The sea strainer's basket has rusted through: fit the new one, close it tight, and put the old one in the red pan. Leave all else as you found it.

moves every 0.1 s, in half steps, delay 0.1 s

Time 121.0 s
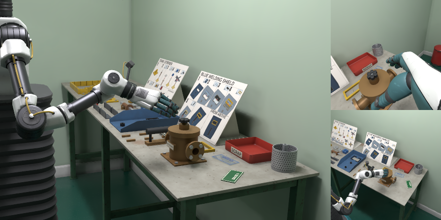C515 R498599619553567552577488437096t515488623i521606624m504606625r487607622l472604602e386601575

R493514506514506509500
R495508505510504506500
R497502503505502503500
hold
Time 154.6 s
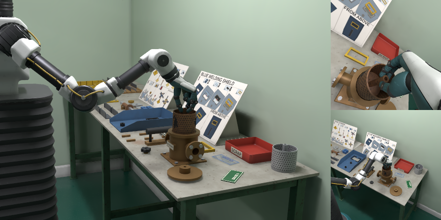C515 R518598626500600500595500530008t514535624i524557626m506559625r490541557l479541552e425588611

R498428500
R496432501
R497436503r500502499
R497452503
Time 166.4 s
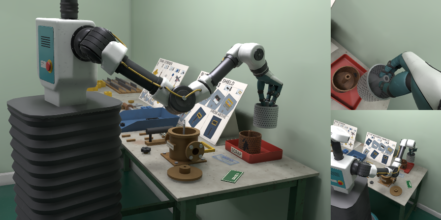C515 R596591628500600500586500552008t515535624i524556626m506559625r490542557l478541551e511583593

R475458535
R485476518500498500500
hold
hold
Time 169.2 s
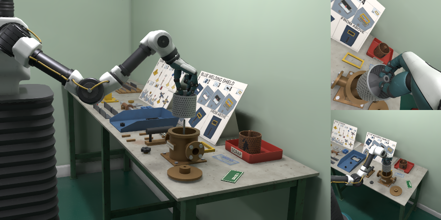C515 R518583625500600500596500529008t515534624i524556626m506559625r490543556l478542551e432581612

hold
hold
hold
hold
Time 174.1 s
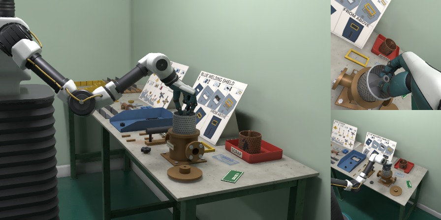C515 R518604626503600504595496530008t515534625i524556626m506559625r490543556l478542551e423592608

R499560502
R498558500
R496548501
R496540501
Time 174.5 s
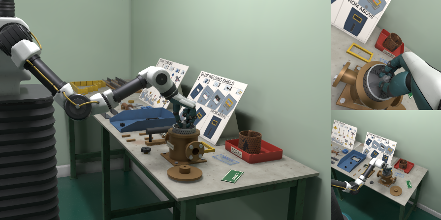C515 R518617626503600504595496529008t515534625i524556626m506559625r490543556l478542551e419596608

R497530503
R498520500
R498508500
hold
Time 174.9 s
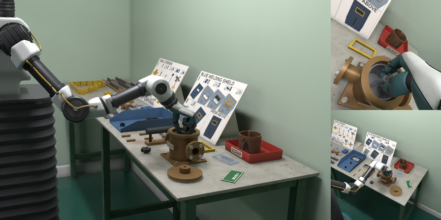C515 R518624626503600504595496530008t515534625i524556626m506559625r490543556l478542551e417598608

hold
R496498501t501509497i499496498m500496498
R496498501500502500500t500499500i500499500m500499500
Rt500498500i500502500m500502500
R499494502500500500500t500496500i500504500m500504500
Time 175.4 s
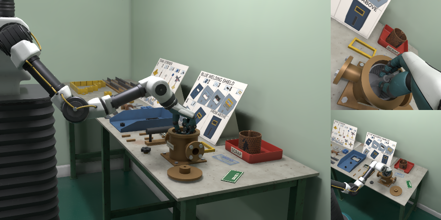C515 R518625626503600504596496529011t515533625i524557626m506560625r490543556l478542551e417598608

R498476500t500490500i501513500m500511500r500499502l500499501
R498452500t500479499i500525498m500523499r500498506l501498505
R498424500t500480500i499521500m500520500r500499504l500499504
R498410499i499514500r500499503l501498504
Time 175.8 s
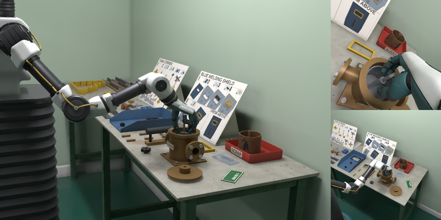C515 R518619626503600504596496529042t515519625i525575625m506576625r490541559l478540553e418597608

R497414486t500495500m500503500r500499505l500499504
R496432466498498500500l501499504
R495478437r500500504l500500503
R496520415499500502500
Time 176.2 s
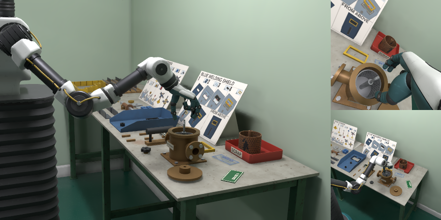C515 R518606623503600504596496529058t515510624i524583626m506583625r490540564l478539558e422592605

R495550400497500503500r500500501l500500501
R497552400r500500501
R495552402496500501500
R496552404
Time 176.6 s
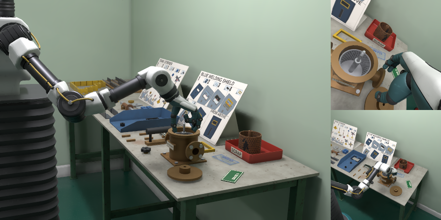C515 R518614603501600502595498530058t515510624i524583626m506583625r490540566l478539559e419590591

R495556409498500500500
R495562419498500500500
R497560443498500500500
R497556470
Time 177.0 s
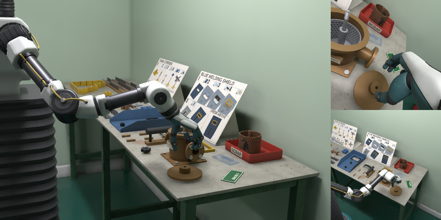C515 R518627585500600500595499530058t515510624i524583626m506583625r490540566l478539559e415588581

R496532493
R496512501
hold
hold
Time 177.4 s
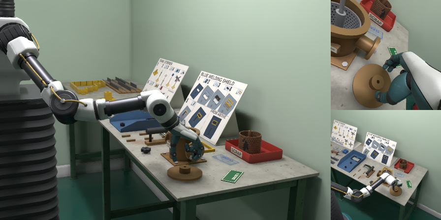C515 R518633583500600500595500530058t515510624i524583626m506583625r490540566l478539559e415589581

hold
R498510500
R500526500
R499532502
R499528502
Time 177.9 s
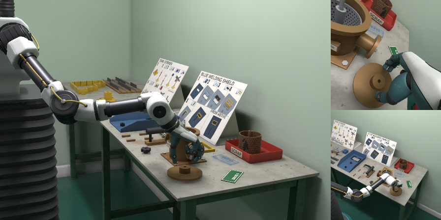C515 R518636583500600500595500530058t515510624i524583626m506583625r490540566l478539559e415589583

R496526501
R496524501
R496514501
R498504500
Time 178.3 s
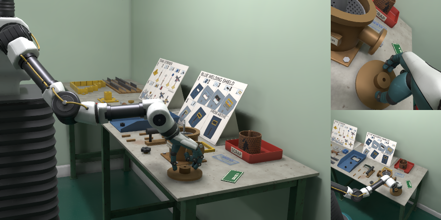C515 R518642583500600500595500530058t515510624i524583626m506583625r490540566l478539559e416590585

hold
hold
hold
Rt500505500i500496499m500495500
hold
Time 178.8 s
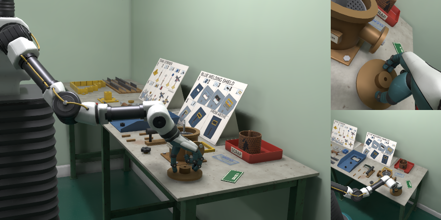C515 R518643583500600500595500530058t515510624i524583626m506583625r490540566l478539559e416590585

Rt500505500i500495500m500495500
Rt500504500i500495500m500495500
Rt500504500i500495500m500495500
Rt500504500i500495500m500495500
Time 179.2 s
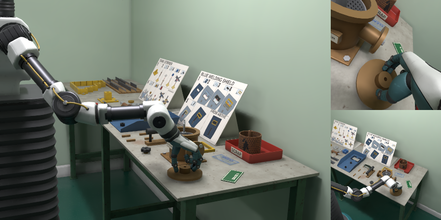C515 R518643583500600500595500530046t515516624i524577625m506576625r490540566l478539559e416590585

Rt500504500i500495500m500496500
Rt500504500i500496500m500496500
Rt500504500i500495500m500496500
Rt500499500i500496500m500496500
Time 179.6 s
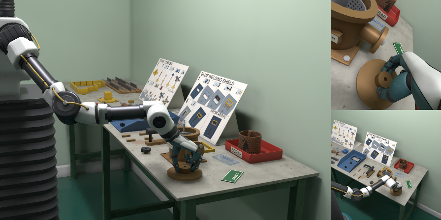C515 R518643583500600500595500530037t515520624i524572625m506572625r490540566l478539559e416590585

Rt500499500i500496500m500495500
Rt500509498m500497499
Rt502524494i499490497m500491496r500500497l501501498
Rt503537487i498484494m499485493
R497494503t504538486i497482494m499483493r500500497l501500497
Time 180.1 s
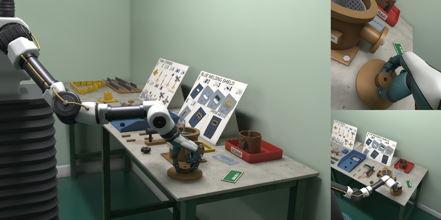C515 R518643583500600500595500530032t515522624i524569625m506569625r490540566l479539559e416590585

R497492503t504538486i497480494m499482493r500500497l501500498
R499490502t505537486l500500498
R498488500r500500497l500500498
R498484500r500500497l500500498
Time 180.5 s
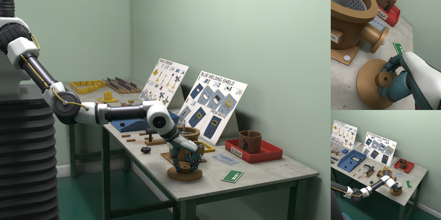C515 R518643583500600500595500530030t514523624i524568625m506568625r490540562l479540556e416590585

R498482500
R499478502m500482492r500501497l500501498
R497474503
R497470503
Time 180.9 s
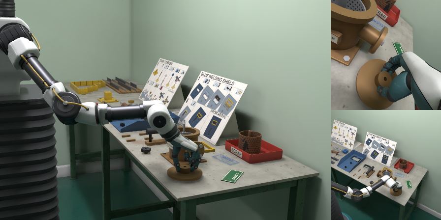C515 R518643583500600500595500530030t515523624i524568625m505568625r490540559l479540554e415590585

R496468501r500501499l500501498
R498452500
R498440500500500500500
R496432501t504538485r499501499
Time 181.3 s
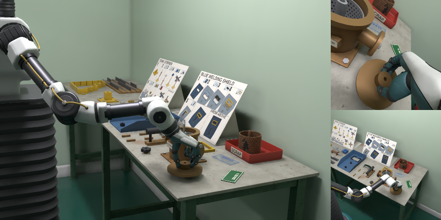C515 R518638583500600500595500530030t515523624i524568625m506568625r490541557l478541551e415590583

R497430503
R497426503
R497424503
R496424507
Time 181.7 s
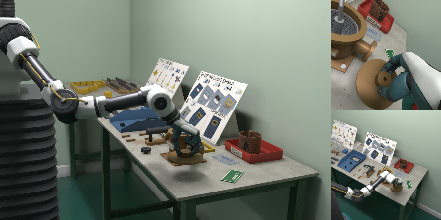C515 R518626583500600500595500530030t515523624i524568625m506568625r490542556l478541551e415587580

R496426511500498500500
R498428519
R498432527500498500500
R498436535500496500500
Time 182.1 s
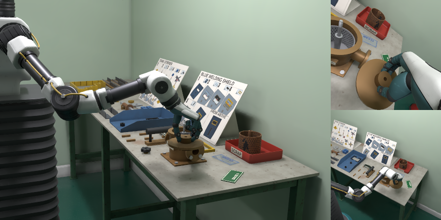C515 R518614585500600500595500531030t515523624i524568625m506568625r490542556l478541551e417584578

R497438548500494500500
R498444562500492500500
R498448579500492500500
R499458589500490500500
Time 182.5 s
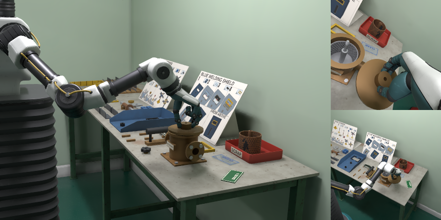C515 R518604593500600500594500534030t515523624i524568625m506568625r490542556l478541551e421583583

R498466597500490500500
R497472593500490500500
R497474591500490498500
R499478581500490498500
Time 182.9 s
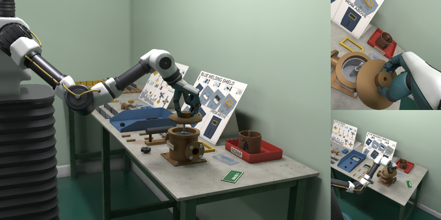C515 R518599609500600500592500539030t515523624i524568625m506568625r490542556l478541551e425585596

R498486570500490500500
R497494550
R497506530
R497508513
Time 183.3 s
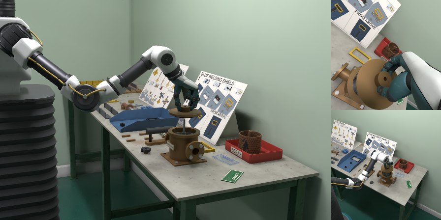C515 R519598625500600500589500546030t515523624i524568625m506568625r490542556l478541551e428586607

R497502503
hold
hold
hold
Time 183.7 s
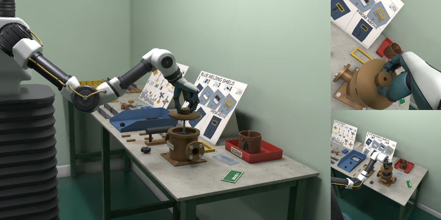C515 R519600626500600500589500546030t515523624i524568625m506568625r490542556l478541551e427587608

R496496501
R496504501
R496506501500498500500
R496504501
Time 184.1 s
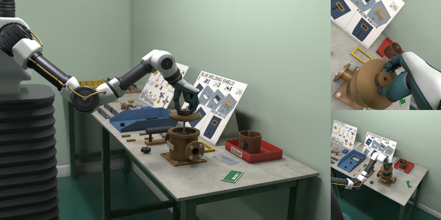C515 R519602626500600500589500546030t515523624i524568625m506568625r490542556l478541551e427588608

R496500501
R496500501
R497500503
R497500503
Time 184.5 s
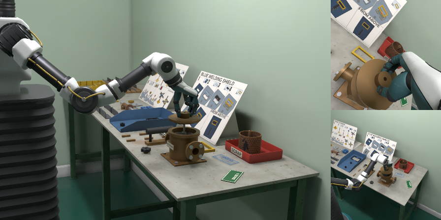C515 R519604626500600500589500546030t515523624i524568625m506568625r490542556l478541551e426589607

R497500503
R496498501
hold
R496492501
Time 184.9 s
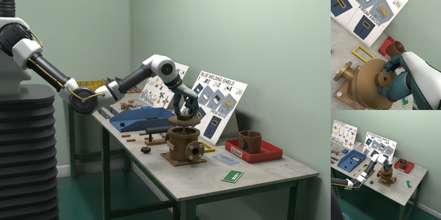C515 R519607626500600500589500546030t515523624i524568625m506568625r490542556l478541551e425589608

hold
hold
R496492501501500498500i497480493m500483493r500501499
R496496499
R496500499
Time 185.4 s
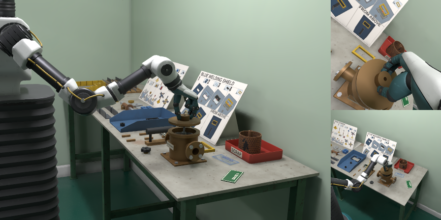C515 R519607626500600500589499546030t515523624i524568625m506568625r490543556l478541551e425590607

R496502499
R496504501
R497506503
hold
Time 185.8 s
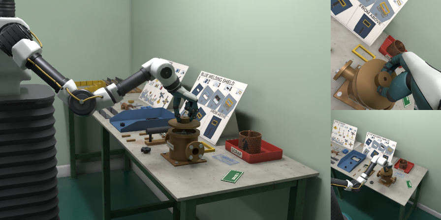C515 R519610626501600500589499546030t515523624i523568625m507568625r490543556l478541551e424591606

hold
hold
hold
hold
R496496501
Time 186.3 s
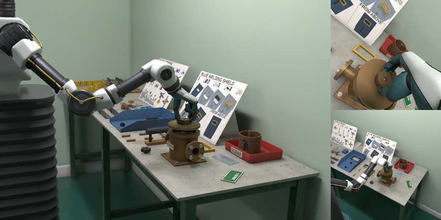C515 R519611626501600500589499546030t515523624i523568625m507568625r490543556l478541551e423591607

R496504501
R496510501
R498508500
R498506500
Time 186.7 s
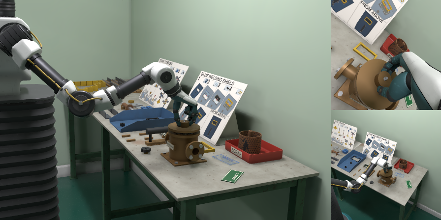C515 R518613626500600500589499546030t515523624i523568625m507568625r490543556l478541551e423592607

R496504501
R496500501
hold
hold
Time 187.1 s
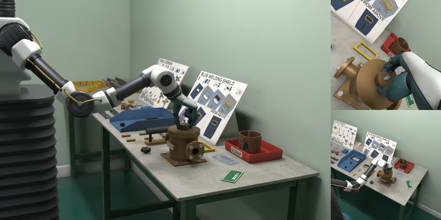C515 R519616626501600500589499546030t515523624i523568625m507568625r490543556l478541551e422593607

R496498501500502500500t502520495i499489497m499491497
Rt501500500i500499500m500499500
Rt500498500i500502500m500502500
R496494501t500496500i499504500m501504500
R496476501t500491499i499510499m500510499r500499502l500499501
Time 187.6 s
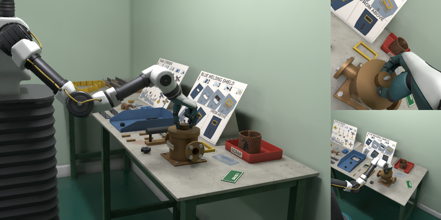C515 R519616626501600501589499546035t515521625i524570626m507570626r490543556l478541551e422593607

R495454503500498500500t500490499i500512499m500513499r501497503l501497503
R480440509500494500500t500494500i500508500m500508500r500498506l501498505
R459444516500490500500i501502500m500503500r500499504
R430480527500482500500t500501500r500500503
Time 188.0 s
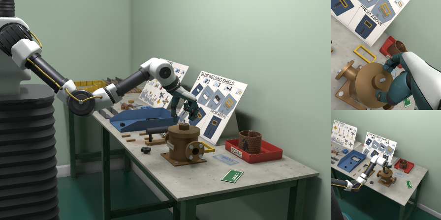C515 R517608627501600501588499548055t515512624i523581625m507581625r490540560l479539555e423591606

R411518533500478500500t500501500r500500502l500501503
R400542538500474502500r500500502
R399548541500474502500r500500502l500500503
R403552540499474502500r500500502
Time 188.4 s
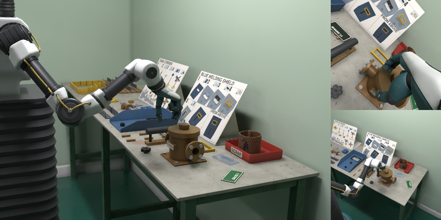C515 R500611633501600500580499560053t515513624i524580625m507581625r490541563l478540558e414599601

R408560538499476502500r500500502
R427574530500480500500r500500502
R443584522500486500500
R466580512500492502500
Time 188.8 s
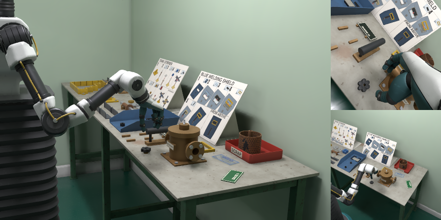C515 R484625639501600500570499572053t515513624i524580625m507581625r490540565l478539559e401607598

R483562506
R497536503500498500500
hold
hold
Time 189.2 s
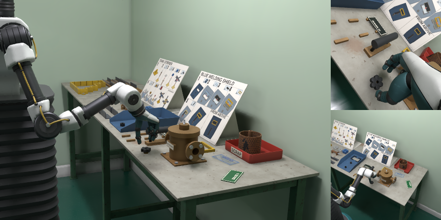C515 R481636640500600500568500574053t515513624i524580625m507581625r490540566l478539559e393611600

hold
hold
R498512500
R499526502
R499534502
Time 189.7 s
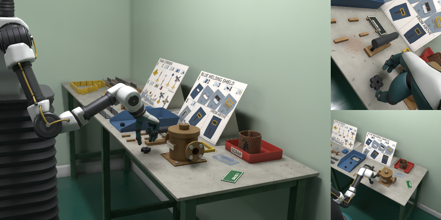C515 R481638640500600500568500574053t515513624i524580625m507581625r490540566l478539559e393611600

R499530502
R498528500
R498524500
R498514500
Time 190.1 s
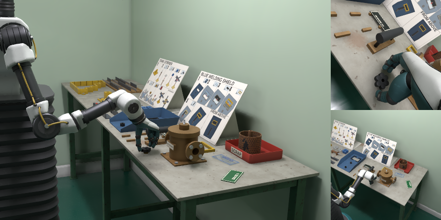C515 R481644640500600500568500574053t515513624i524580625m507581625r490540566l478539559e391612601

hold
hold
hold
R498498500500502500500t500505500i500495500m500495500
hold
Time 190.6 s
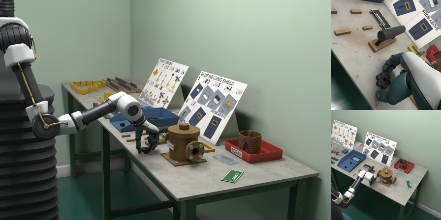C515 R481646640500600500568500574053t515513624i524580625m507581625r490540566l478539559e391613602

Rt500505500i500495500
R499496502t500504500i500496500m500496500
R499496502500498500500t500504500i500496500m500496500
Ri500496500m500496500
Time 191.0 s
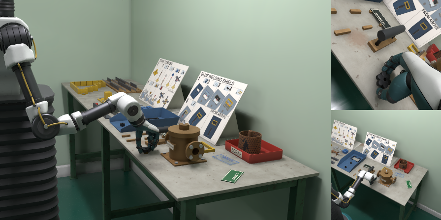C515 R481646640500600500568500573042t515518624i524575625m507576625r490540566l478539559e390613602

Rt500503500i500496500m500496500
Rt500504500i500496500m500496500
Ri500496500m500496500
R498492500t500499500i500501500m500499500
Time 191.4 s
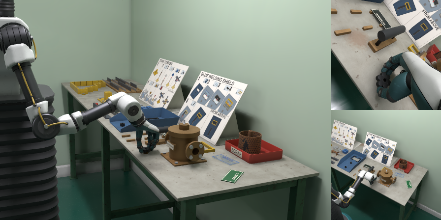C515 R481646640500600500568500574034t515521624i524570625m507570625r490540566l478539559e391613602

R498472500t501514497i499494499m499495498r500500499l501500499
R498446500t503529491i498487496m499488495r500500497l501500497
R502420501t504539485i497481494m499483493
R506406499500498500500m499483493r500500497
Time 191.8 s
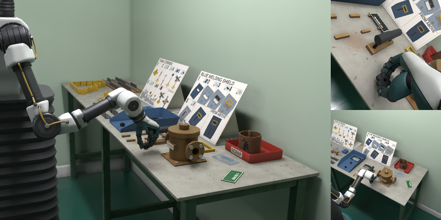C515 R481639640500600500568500574031t515524624i524569625m506569625r490540564l479539557e392612601

R517400494500496500500i498480494m499482493r500500497l500500498
R530402489500492500500l501500498
R549406482500486500500r500500497l501501498
R566414476500482500500m500482493r500500497l500501498
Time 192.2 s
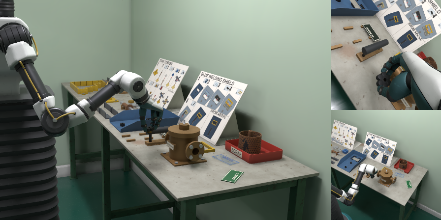C515 R484623639500600500566500575030t515525624i524569625m505569624r490540561l479539555e401607597

R583424470500478500500
R593438466500474500500r500501497l500500498
R595450465500474500500
R590456464500476500500l500501498
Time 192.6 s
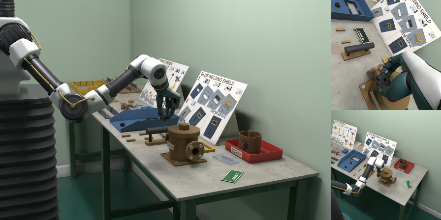C515 R500609633500600500554500584029t515524624i525569625m506569625r490540558l479540553e418594598

R579462469500478498500
R564468475500482498500r499501499
R538480485500488498500
R515488494
